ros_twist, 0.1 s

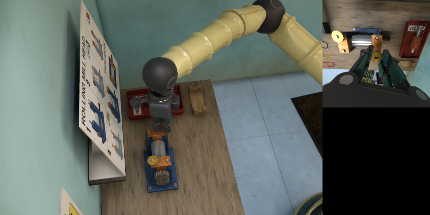R 679 -553 227, 0 0 -100, -57 -82 0, 25. Camera 898 -49 1143, -22 -51 -84, -89 45 -4

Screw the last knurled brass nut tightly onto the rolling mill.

twist: {linear: {x: 0.003, y: -0.010, z: -0.014}, angular: {x: 0.00, y: 0.00, z: 0.00}}
gripper: {position: 0.016}
